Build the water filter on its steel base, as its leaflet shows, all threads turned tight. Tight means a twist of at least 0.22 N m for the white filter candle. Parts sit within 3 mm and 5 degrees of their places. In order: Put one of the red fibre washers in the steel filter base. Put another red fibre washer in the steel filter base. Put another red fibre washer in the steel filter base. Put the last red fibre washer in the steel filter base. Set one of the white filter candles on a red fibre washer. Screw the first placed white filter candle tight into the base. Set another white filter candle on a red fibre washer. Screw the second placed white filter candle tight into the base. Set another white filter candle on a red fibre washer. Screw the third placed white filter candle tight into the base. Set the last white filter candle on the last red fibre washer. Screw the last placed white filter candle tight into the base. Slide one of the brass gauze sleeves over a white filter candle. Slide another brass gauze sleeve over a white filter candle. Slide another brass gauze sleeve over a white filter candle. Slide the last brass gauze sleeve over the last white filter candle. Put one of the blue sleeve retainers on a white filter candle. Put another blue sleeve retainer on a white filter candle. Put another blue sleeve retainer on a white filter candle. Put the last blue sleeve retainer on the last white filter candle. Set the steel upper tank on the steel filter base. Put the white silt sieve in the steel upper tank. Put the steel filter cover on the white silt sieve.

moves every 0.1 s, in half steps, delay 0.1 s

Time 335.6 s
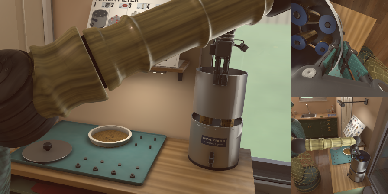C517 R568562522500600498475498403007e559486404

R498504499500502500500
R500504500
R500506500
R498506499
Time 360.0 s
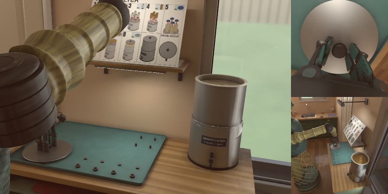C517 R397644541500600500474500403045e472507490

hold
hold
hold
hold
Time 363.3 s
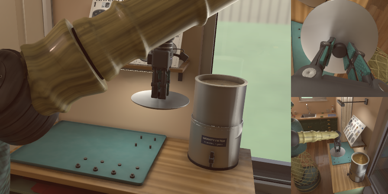C517 R520565499499600501475500403033e556472390

R598448487e517512448
R598450496e511510461
R599450510e506508481
R598456522e502504501
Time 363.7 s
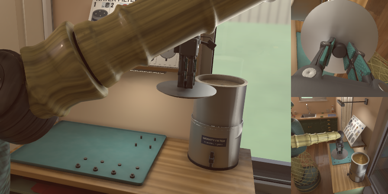C517 R539555498499600500475500403033e559475381

R592462544e495498526
R586470563e489496552
R571482580e484498574
R556492594e478500591
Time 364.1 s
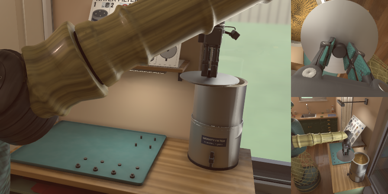C517 R558549511499600500475499403033e557475392

R549498599e474506600
R547500600e472512601
R546504598e469522602
R541508593e469528598
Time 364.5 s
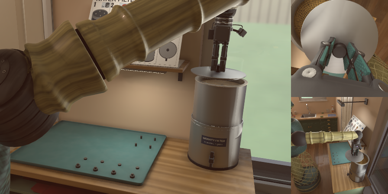C517 R569549532499600499475499403033e551478414

R530512570502502496500
R516512542
R508504517
R501498503
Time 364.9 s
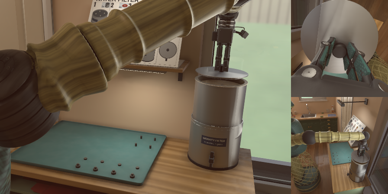C517 R574552543500600500474500403033e547482426

hold
hold
hold
hold
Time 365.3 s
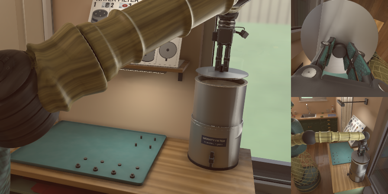C517 R574552543500600500474500403033e547482426

R496496500
hold
R496496500
hold
R498496499
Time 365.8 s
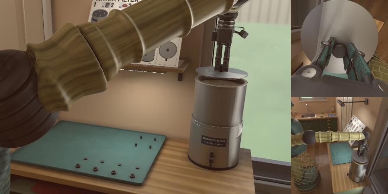C517 R573552543501600500474500403033e547482426

hold
R498498499499500502500
R498502499498500504500
R498506499498500505500
R500508500498500505500
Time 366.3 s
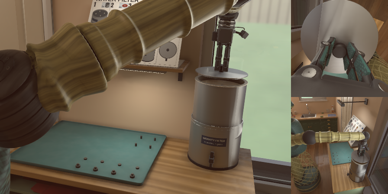C517 R573552543499600499474499403033e548483427

R500508500498500504500
R498508499499500502500
R496508498499500502500
R498508499
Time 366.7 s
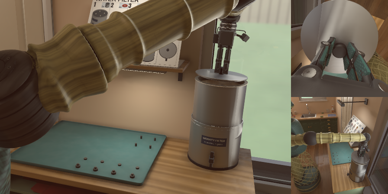C517 R574555543496600498475497403033e548485428

R498506499
R497506501
R500506500
R502504501
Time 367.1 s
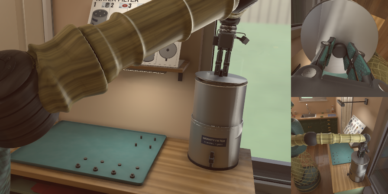C517 R574557543495600498475497403033e548486428

R502502501501500498500
R500504500502500495500
R498504499502500495500
R496504498502500495500
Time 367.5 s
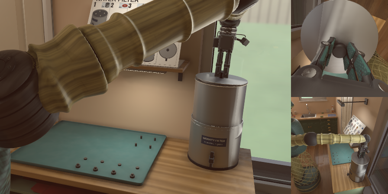C517 R574559543498600499475498403033e548485428

R495504498
R496506498
R498506499
R498498499
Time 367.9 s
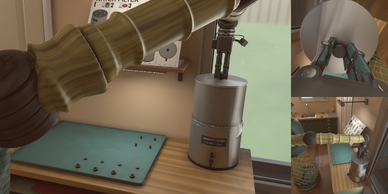C517 R574559543500600500475500403033e548485427

hold
hold
hold
hold
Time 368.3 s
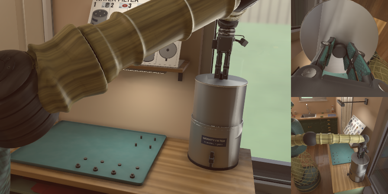C517 R574559543499600500475500403033e548485427

hold
R499496502
R500496504498500499500
R500498504
R499500502
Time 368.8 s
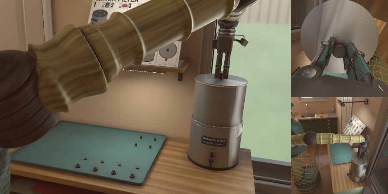C517 R574559544500600499475499403033e548485428

R498502499
hold
R498500499497500501500
hold
hold
R498498499500500500500
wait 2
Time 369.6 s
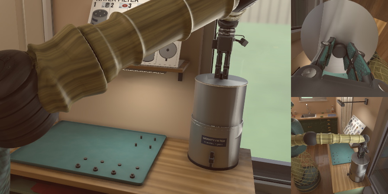C517 R574559544500600500475500403033e548485427

hold
R497498501500500500519
hold
hold
hold
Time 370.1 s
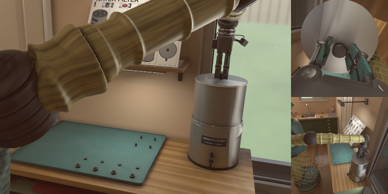C517 R574559544499600500475500403053e548485427

hold
R498490499498500499500
R498478499498500499505
R490460493
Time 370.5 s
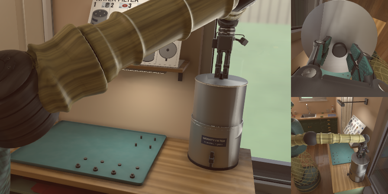C517 R574556544500600499475499403058e547484428

R482442485500500500510
R472438474
R463442466499500502513
R455454460e508470453
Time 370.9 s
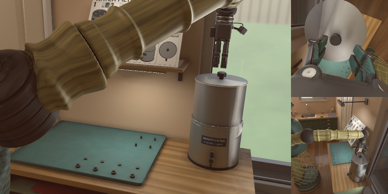C517 R567544537499600499475499403081e547476421

R450462455498500499516e510472449
R448472455
R448476455499500502509
R458484461
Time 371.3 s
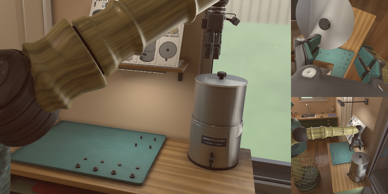C517 R558539529500600499474499403101e549470409

R470490473
R486498487
R495500498
hold
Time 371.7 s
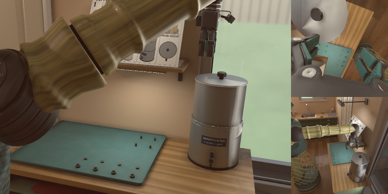C517 R554538525499600499474499403101e549468406

hold
hold
hold
hold
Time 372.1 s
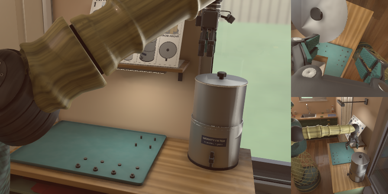C517 R554537525499600499474498403101e549468406

hold
hold
hold
hold
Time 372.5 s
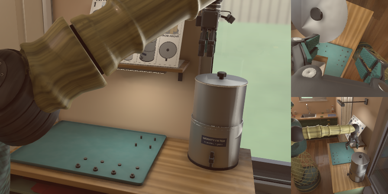C517 R554537525499600499474498403101e549468406

done
